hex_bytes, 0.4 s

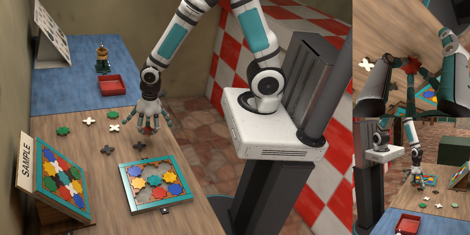R -37 742 938, 0 100 1, 6 1 -100, 34, tips 0 -23 146, 89 -29 145, 17 20 146, -16 20 147, -95 -31 143. Base. Camera 814, 6 58 81, 99 -10 0

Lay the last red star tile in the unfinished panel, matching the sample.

866C9D7FC7FA7F0898E068008008007FE80080E800800800800800800800800800800800800
